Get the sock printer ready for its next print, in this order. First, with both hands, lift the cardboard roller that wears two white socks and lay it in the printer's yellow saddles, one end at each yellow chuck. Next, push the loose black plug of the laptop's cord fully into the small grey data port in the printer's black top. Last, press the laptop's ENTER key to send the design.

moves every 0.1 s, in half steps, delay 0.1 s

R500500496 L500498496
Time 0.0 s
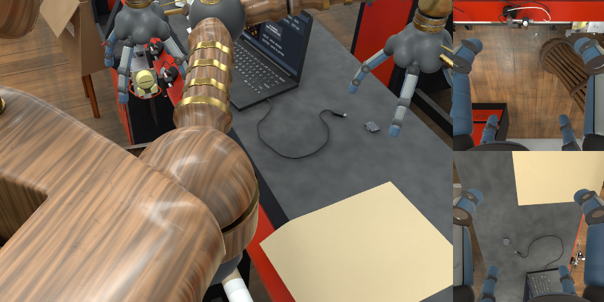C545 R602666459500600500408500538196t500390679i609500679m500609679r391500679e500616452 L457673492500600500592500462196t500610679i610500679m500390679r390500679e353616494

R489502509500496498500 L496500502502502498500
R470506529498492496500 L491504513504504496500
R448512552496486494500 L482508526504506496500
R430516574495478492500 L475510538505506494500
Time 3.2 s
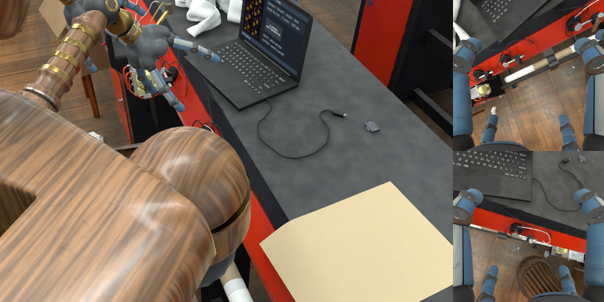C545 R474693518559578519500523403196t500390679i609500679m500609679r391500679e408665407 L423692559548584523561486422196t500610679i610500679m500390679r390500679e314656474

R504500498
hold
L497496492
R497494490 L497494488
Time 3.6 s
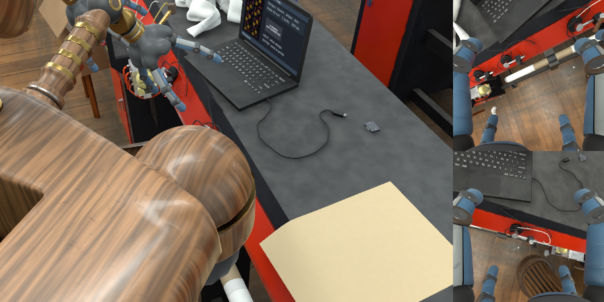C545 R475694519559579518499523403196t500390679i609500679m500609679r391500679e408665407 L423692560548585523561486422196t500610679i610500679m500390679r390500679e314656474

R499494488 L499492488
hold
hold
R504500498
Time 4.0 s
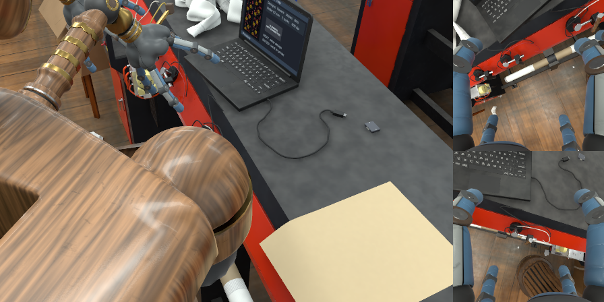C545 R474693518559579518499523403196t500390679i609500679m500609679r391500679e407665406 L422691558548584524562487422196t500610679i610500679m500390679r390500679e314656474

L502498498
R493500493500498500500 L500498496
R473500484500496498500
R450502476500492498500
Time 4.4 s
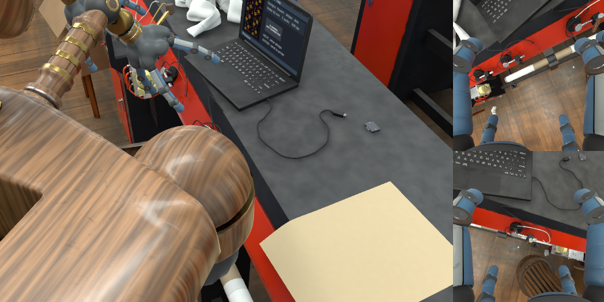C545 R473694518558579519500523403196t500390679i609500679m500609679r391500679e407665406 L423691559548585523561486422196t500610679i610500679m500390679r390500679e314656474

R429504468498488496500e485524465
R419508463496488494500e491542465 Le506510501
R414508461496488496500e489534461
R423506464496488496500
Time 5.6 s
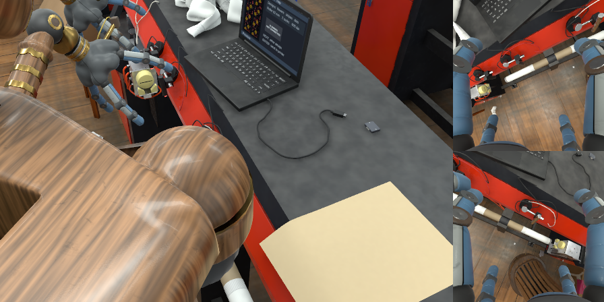C545 R444696506559577524516519403196t500390679i609500679m500609679r391500679e400674388 L423691559548584523562487422196t500610679i610500679m500390679r390500679e314656474

R504498498
R506498498
hold
hold
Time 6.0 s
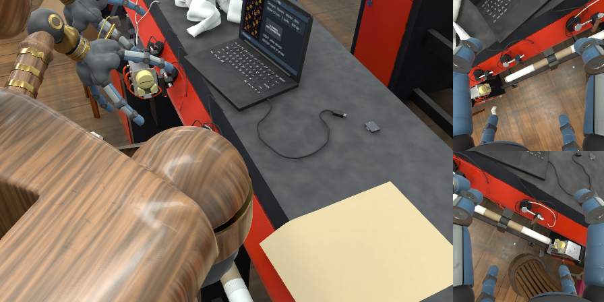C545 R445696507559577524516519403196t500390679i609500679m500609679r391500679e400674389 L422691559548584523562487422196t500610679i610500679m500390679r390500679e314656474

hold
L488508529505506494500
L475516560511512489500
L466520571513514487500
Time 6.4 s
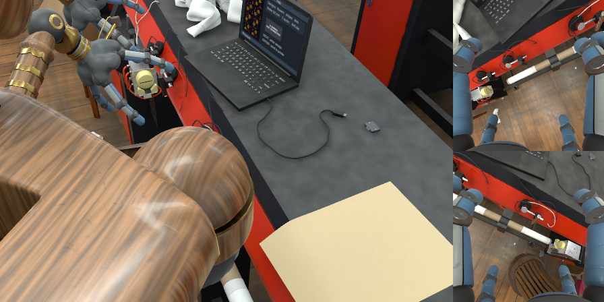C545 R445696506559577524516519403196t500390679i609500679m500609679r391500679e400674389 L421693564551582524559487420196t500610679i610500679m500390679r390500679e314658474

L467520567511512487500
L481512540507506491500
L497500508
L503494494502500500500
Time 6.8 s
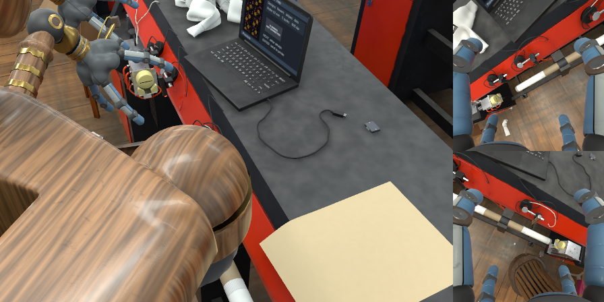C545 R445696507559577524516519403196t500390679i609500679m500609679r391500679e400674389 L415696576560577524551487415196t500610679i610500679m500390679r390500679e317665474

hold
hold
hold
hold
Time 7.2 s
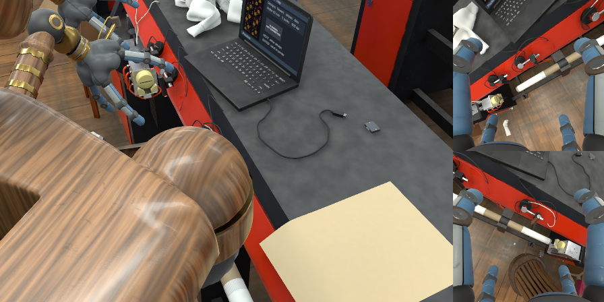C545 R445696506559577525516519403196t500390679i609500679m500609679r391500679e400674389 L416696575559576525551488415196t500610679i610500679m500390679r390500679e316665474

L502500498
L504500500
hold
hold
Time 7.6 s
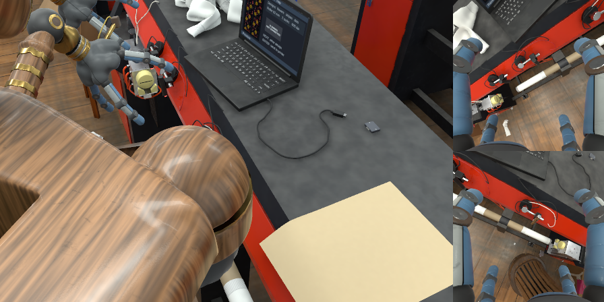C545 R445696507559577524516519403196t500390679i609500679m500609679r391500679e400674389 L416696576560576525551488415196t500610679i610500679m500390679r390500679e317665474

hold
hold
L502498496
R502504496 L502504496
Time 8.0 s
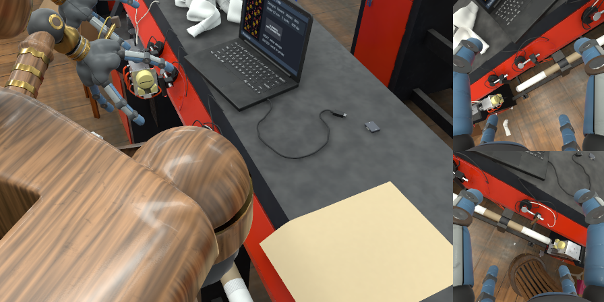C545 R445696506559577524516519403196t500390679i609500679m500609679r391500679e400674389 L416696576559576525551488415196t500610679i610500679m500390679r390500679e317665474

R502512496e503512508 L502512496e504518504
R502520496e503522508 L502520496e504528504
R502526496e503528510 L502526496e504534504
R502532498e505534510 L502530496e504536504
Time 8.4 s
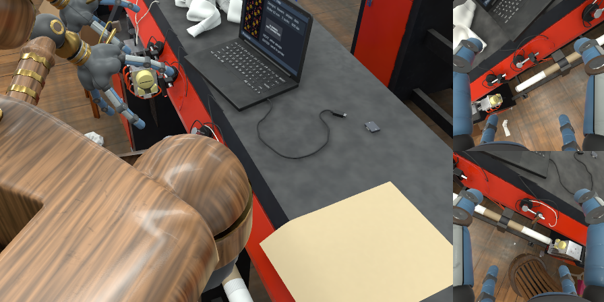C545 R445700506559577524516519403196t500390679i609500679m500609679r391500679e400677389 L416700576559576525551488415196t500610679i610500679m500390679r390500679e317668474

R502542496e505542508 L502540496e504544502
R504548496e504544506 L502546496e504548502
R502552496e504544506 L502550496e504550502
R502548496e504542506 L502548496e504548502
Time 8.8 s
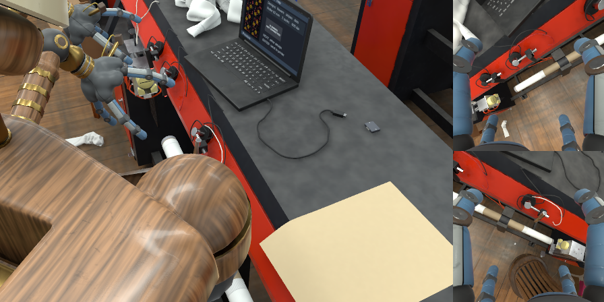C545 R445710507559577524516519403196t500390679i609500679m500609679r391500679e400686389 L416710576559576525551488415196t500610679i610500679m500390679r390500679e317677474

R502540496e503540508 L502540496e504544502
R502538496e503538508 L502536496e504544504
R502538496e503540508 L502538496e504544504
R502542496e503542508 L502544496e504546502
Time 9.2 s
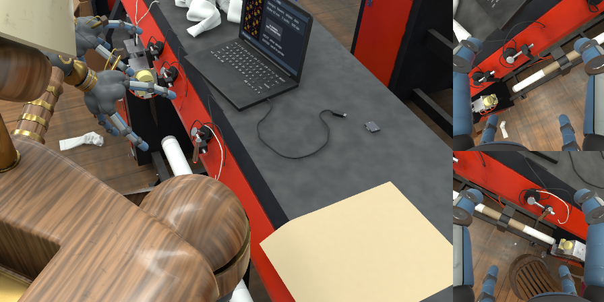C545 R445720507559577524516519403196t500390679i609500679m500609679r391500679e400696389 L416720576559576525551488415196t500610679i610500679m500390679r390500679e317687474

R502544496e505542508 L502544496e504548502
R502540496e503540508 L502538496e504544502
R502540496e503540508 L502538496e504544502
R502538496e503540508 L502538496e504544504
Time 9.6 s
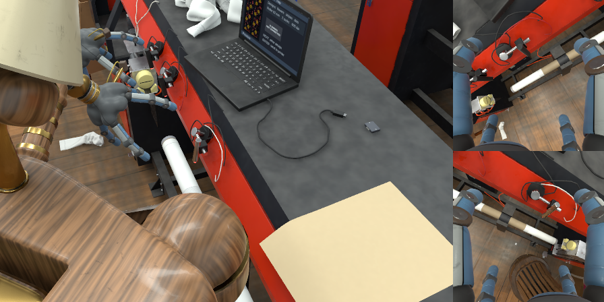C545 R445730507559577524516519403196t500390679i609500679m500609679r391500679e400705389 L416730576559576525551488415196t500610679i610500679m500390679r390500679e317697474

R502540496e503540508 L502538496e504544504
R502542496e503540508 L502540496e504544502
R502538496e503538508 L502538496e504544502
R502538496e503538508 L502538496e504544502
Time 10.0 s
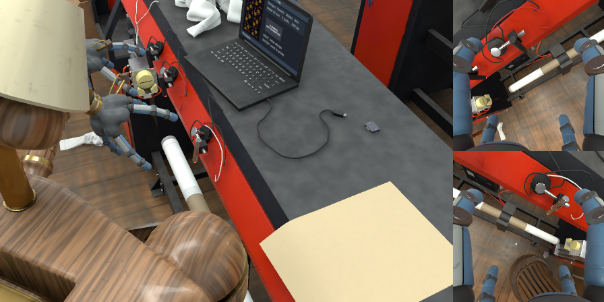C545 R445739506559577524516519403196t500390679i609500679m500609679r391500679e400715389 L416739576559576525551488415196t500610679i610500679m500390679r390500679e317706474

R502540496e503540508 L502540496e504544502
R502542496e503542508 L502540496e504544502
R502540498e503540508 L502538496e504544502
R502540498e503540508 L502540496e504544502
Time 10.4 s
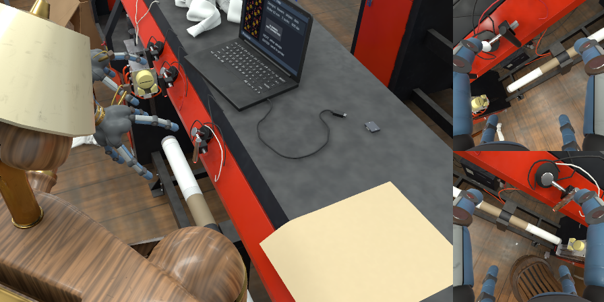C545 R445749506559577524516519403196t500390679i609500679m500609679r391500679e400724389 L416749576559576525551488415196t500610679i610500679m500390679r390500679e317716474

R502542496e502542506 L502542496e504546502
R502542496e502542506 L502540496e504546502
R502540496e502542506 L502540496e504544502
R502540496e503540508 L502540496e504544502
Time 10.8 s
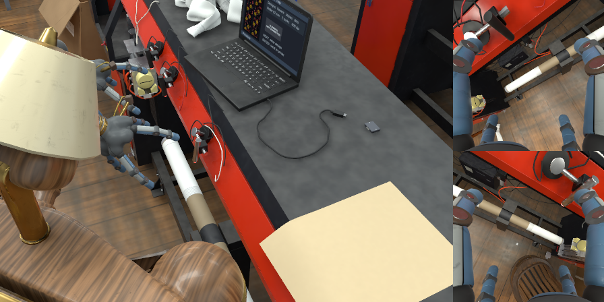C545 R445758507559577525516519403196t500390679i609500679m500609679r391500679e400734389 L416758576559576525551488415196t500610679i610500679m500390679r390500679e317726474

R502540496e502540506 L500538498e504544502
R502536496e503538508 L502536498e504542504
R502532496e503536508 L502532496e504540504
R502526498e501530508 L502524496e502536504
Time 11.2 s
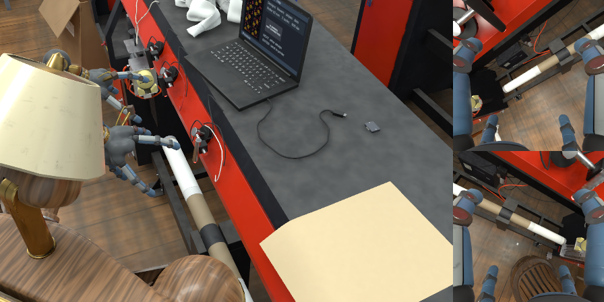C545 R445767506559577524516519403196t500390679i609500679m500609679r391500679e400743389 L416767576559576525551488415196t500610679i610500679m500390679r390500679e317735474

R502518498e501520508 L502516496e504522504
R502508496e503510508 L502508496e504514502
hold
hold
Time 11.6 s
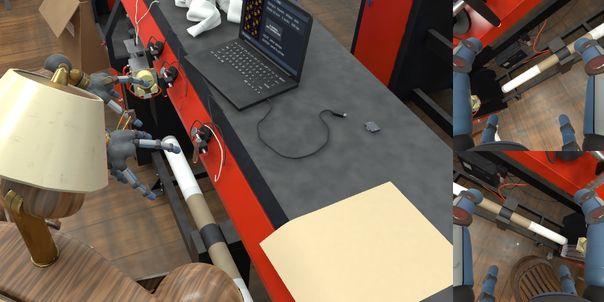C545 R445770507559577524516519403196t500390679i609500679m500609679r391500679e400748389 L416771576559576525551488415196t500610679i610500679m500390679r390500679e317740474

hold
hold
R502502498
R502504498 L502504496
R502510496e502510506 L502510496e504514502
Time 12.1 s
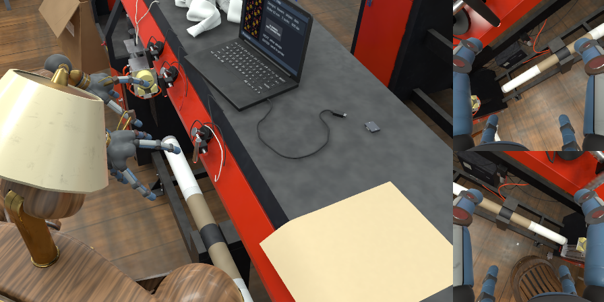C545 R445771506559577524516519403196t500390679i609500679m500609679r391500679e400748389 L416771576559576525551488415196t500610679i610500679m500390679r390500679e317740474

R502516496e502520506 L502516496e504522502
R500522496e502526506 L502522498e504528504
R500528498e502528506 L502526498e504532502
R502534496e502534506 L502532496e502538502
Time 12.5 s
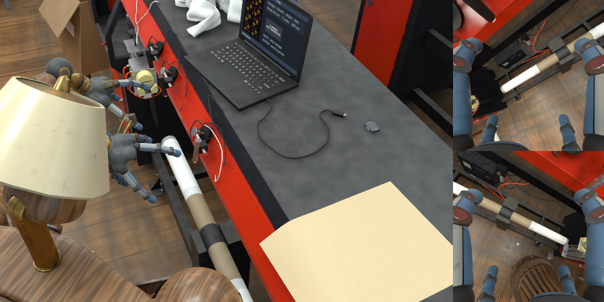C545 R445774506559577525516519403196t500390679i609500679m500609679r391500679e400752389 L416775576559576525551488415196t500610679i610500679m500390679r390500679e317744474

R502540496e502540506 L500538496e502542502
R502546496e502544506 L500546496e504548502
R502550498e504546504 L502550498e504550500
R502546498e504544506 L502546498e504548502
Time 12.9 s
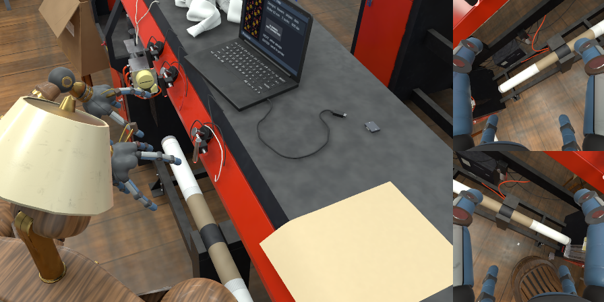C545 R445784506559577524516519403196t500390679i609500679m500609679r391500679e400761389 L416784576559577525551488415196t500610679i610500679m500390679r390500679e317753474

R502542496e502542506 L502540496e504546502
R502542496e502542506 L502540496e504546502
R502540496e502540506 L502540496e504544502
R502540498e502538506 L502540496e504544502
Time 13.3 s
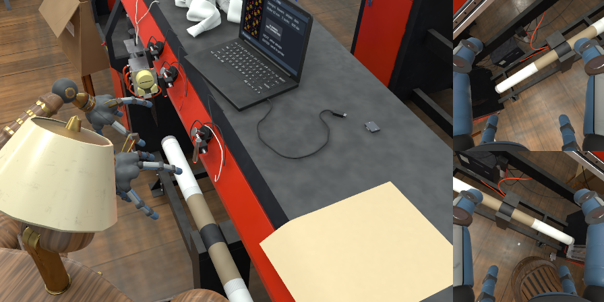C545 R445794506559577524516519403196t500390679i609500679m500609679r391500679e400771389 L416794576559576525551488415196t500610679i610500679m500390679r390500679e317763474

R500538498e502538506 L502536496e502542502
R500542498e502542506 L502540498e502544502
R502542496e502544506 L500542498e504546502
R502540496e502542506 L500540496e504546502
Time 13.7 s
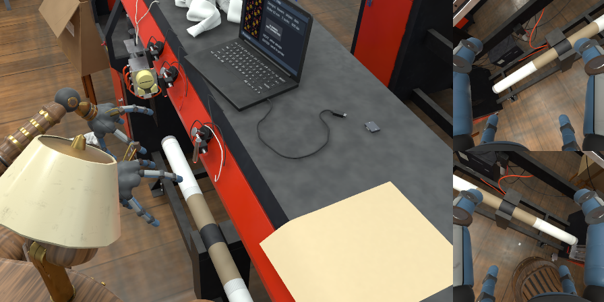C545 R445804506559577524516519403196t500390679i609500679m500609679r391500679e400780389 L416804576559576525551488415196t500610679i610500679m500390679r390500679e317772474

R502540496e502540506 L502538496e504544502
R502538498e502538506 L502538496e504542502
R502538498e502538506 L502538498e504542502
R502536498e502538506 L502536498e504542502
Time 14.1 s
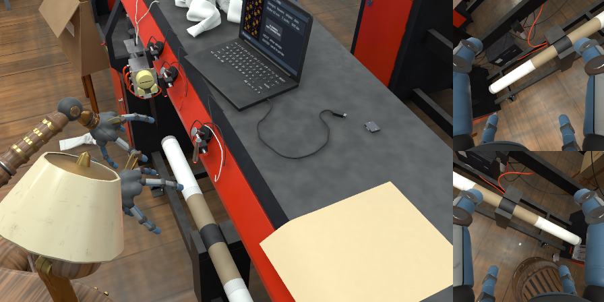C545 R445813506559577524516519403196t500390679i609500679m500609679r391500679e400790389 L416813576559576525551488415196t500610679i610500679m500390679r390500679e317781474

R502536496e502538504 L502536498e504542502
R502536496e502536504 L502536496e502540502
R500538498e502538506 L502536496e502540502
R500538498e502538506 L500536496e502542502
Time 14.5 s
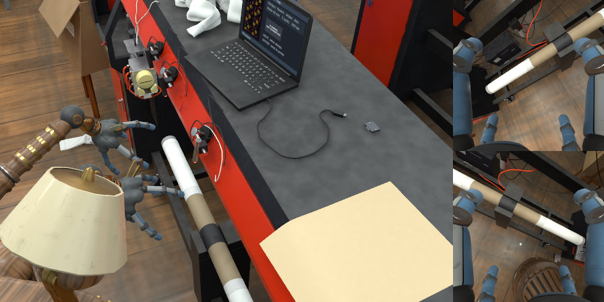C545 R445822506559577524516519403196t500390679i609500679m500609679r391500679e400798389 L416822576559576525551488415196t500610679i610500679m500390679r390500679e317790474

R502536498e502538506 L500536498e504542502
R502536496e502538504 L502534498e504540502
R502536496e502538504 L502534498e504540502
R502536498e502536506 L502534496e502540502
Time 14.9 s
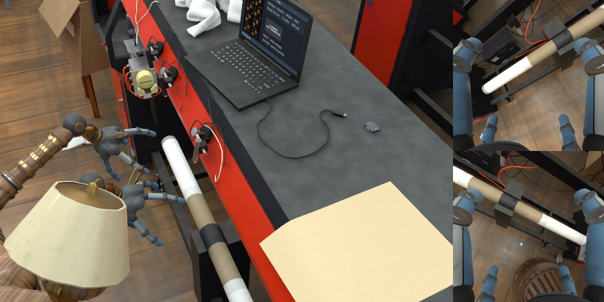C545 R445830506559577524516519403196t500390679i609500679m500609679r391500679e400807389 L416830576559576525551488415196t500610679i610500679m500390679r390500679e317799474

R502538498e502538506 L500538496e502542502
R500538498e502540504 L500538498e502544502
R500542498e502542504 L502542498e504546502
R502538496e502540504 L502538498e504544502
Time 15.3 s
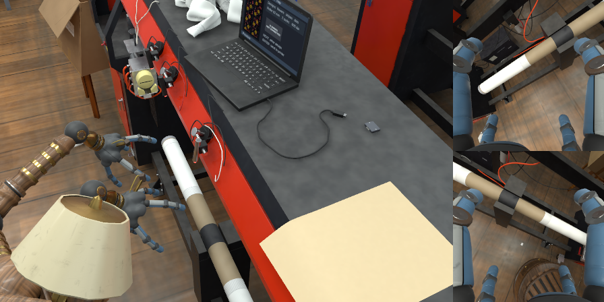C545 R445839506559577524516519403196t500390679i609500679m500609679r391500679e400816389 L416839576559576525551488415196t500610679i610500679m500390679r390500679e317808474

R502538496e502538504 L502536498e502542502
R502536498e502538504 L502536496e502542502
R502540498e502540506 L502540496e502544502
R502540498e502542506 L500540498e502544502
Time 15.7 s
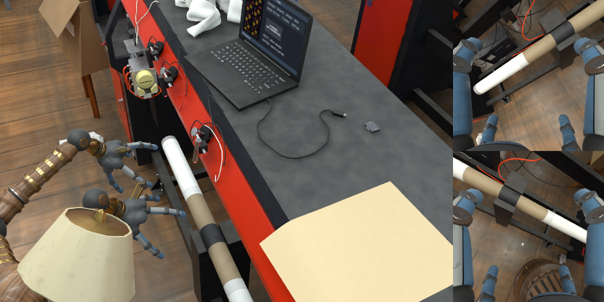C545 R445848506559577525516519403196t500390679i609500679m500609679r391500679e400825389 L416848576559576525551488415196t500610679i610500679m500390679r390500679e317817474

R500542498e502544504 L500540498e504546502
R500542498e502542504 L500540498e504546502
R502540496e502540504 L502538498e504544502
R502536496e502538504 L502536498e502542502
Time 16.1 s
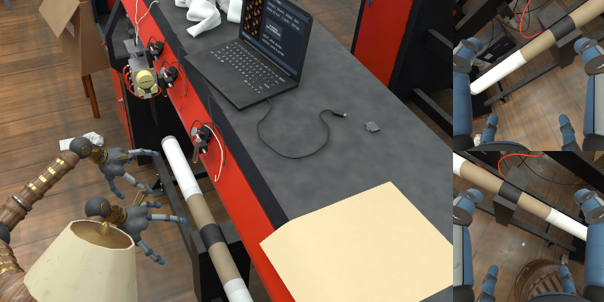C545 R445858506559577524516519403196t500390679i609500679m500609679r391500679e400834389 L416858576559576525551488415196t500610679i610500679m500390679r390500679e317826474

R502536498e502538504 L502536496e502542502
R500534498e502538506 L502534496e502540502
R500530498e500536506 L500528498e502538502
R502524498e500530506 L500522498e502532504
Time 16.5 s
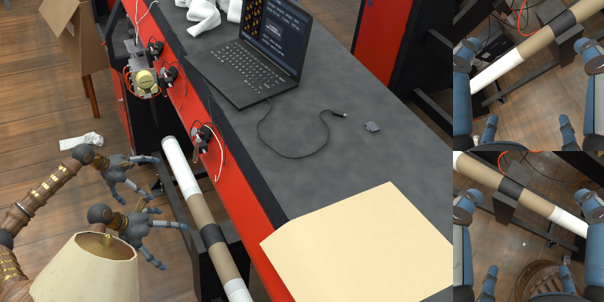C545 R445866506559577524516519403196t500390679i609500679m500609679r391500679e400843389 L416866576559576525551488415196t500610679i610500679m500390679r390500679e317835474

R502516498e502520506 L502516498e502524502
R502510498 L502508498e504514502
hold
hold
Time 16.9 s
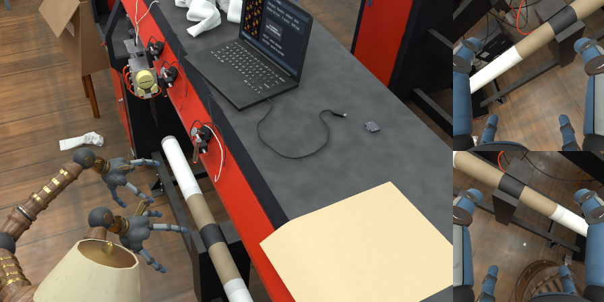C545 R445870506559577524516519403196t500390679i609500679m500609679r391500679e400848389 L416870576559576525551488415196t500610679i610500679m500390679r390500679e317840474

hold
R520516498504504502500t500504500i496500500m500496500r504500500 L518516501496494498500t500496500i495500500m500505500r505500500
R542534499510510503500t500510500i490500500m500490500r510500500 L541534505490486497500t500490500i490500500m500510500r510500500
R562552499514516505500t500511500i489500500m500489500r512500500 L561552509483480493500t500489500i488500500m500512500r512500500
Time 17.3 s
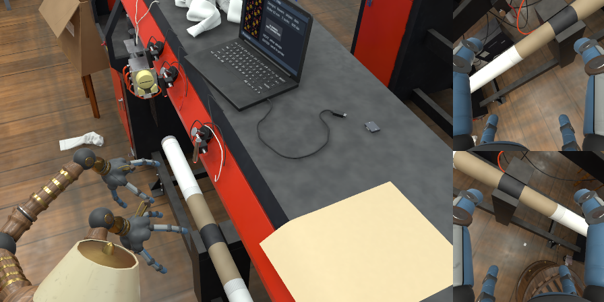C545 R447872506559577525515520403196t500391679i608500679m500608679r392500679e401849389 L417872576560576525553486416196t500609679i608500679m500392679r392500679e318840475

R576562498517520507500t500509500i491500500m500490500r510500500 L571562512481474492500t500491500i491500500m500509500r509500500
R582566499517522509500t500499501i497500501m500497501r503500501 L575568514481472492500t500495500i496500500m500504500r504500500
R582566499517522509500t500507502i486500502m500486502r513500502 L577566514481472492500t500503501i496500501m500504501r504500501
R580568499517522507500t500499499i498500499m500499499r501500499 L577566512481474492500t500495502i484500502m500516502r516500502
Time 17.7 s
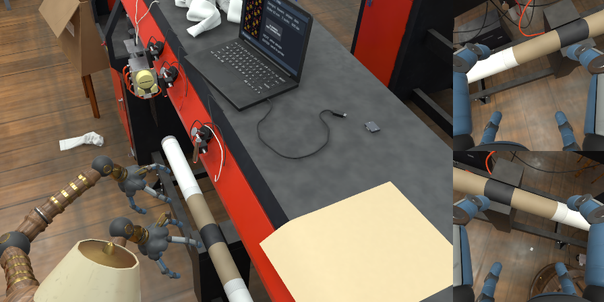C545 R462885507559577525499531405174t500402680i597500679m500596679r404500679e405858390 L432885579559577524565472430172t500596679i596500679m500404679r404500679e328846480

R580568499518522504500t500502499 L575566512481474492500t500499500i499500500m500501500r501500500
R578568502516518505500t500502500i498500500m500498500r502500500 L573568514483476493500t500496500i497500500m500503500r503500500
R577570506512514505500t500502500i503500500m500502500r498500500 L574572516488480495500t500501498i508500498m500492498r492500498
R573574512508510503500m500502500r498500500 L570574520492486497500
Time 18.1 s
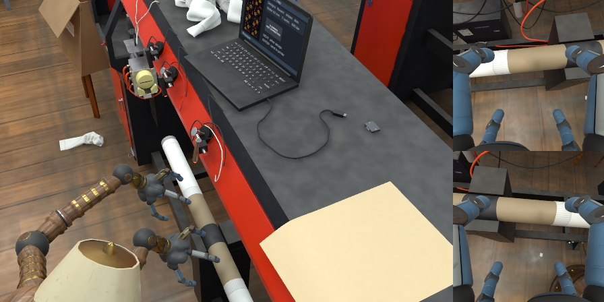C545 R480901508560576525482543411169t500405680i592500679m500593679r407500679e411868391 L449901583560577524575458449165t500594680i590500680m500410680r410500680e341851485

R566574517504504502500t500499499 L564574521
R551560516 L551560516
R535542511 L535544509502498500500
R516520505 L516520505
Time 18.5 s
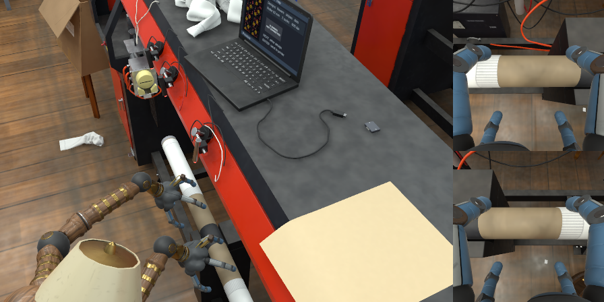C545 R494916511560577524477545414169t500405679i595500679m500594679r406500679e419875396 L463917587559577524577454455170t500595679i594500679m500406679r406500679e356856488

hold
R500498498
hold
hold
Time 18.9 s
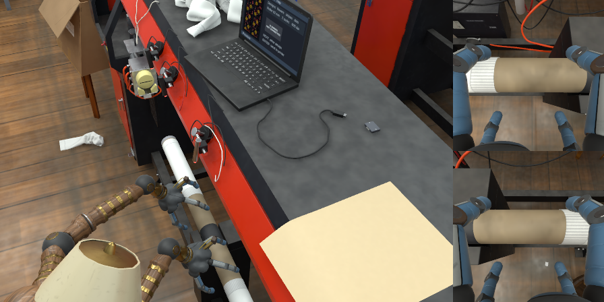C545 R496919512559576525478546414170t500405679i595500679m500594679r406500679e420876396 L465919588559577525577454456170t500595679i595500679m500405679r405500679e359857488

hold
R500498500
hold
R500498500
L502498498
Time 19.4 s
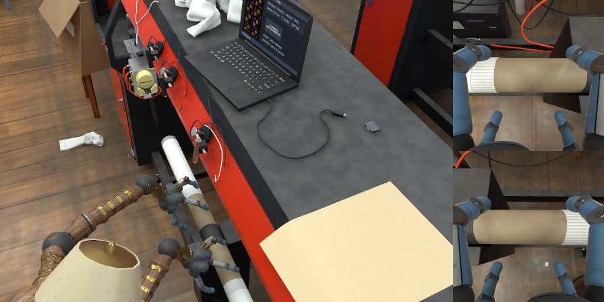C545 R496919512559576525478546414170t500405679i595500679m500594679r406500679e420876396 L465919588559577525577455456170t500595679i595500679m500405679r405500679e359857488

hold
hold
R512514503t500508500i496500500m500496500r504500500 L512512503t500491500i494500500m500506500r506500500
R525530506t500513500i490500500m500490500r510500500 L525528508t500486500i488500500m500512500r512500500
R539546509t500512500i490500500m500489500r511500500 L539544511t500487500i487500500m500513500r513500500
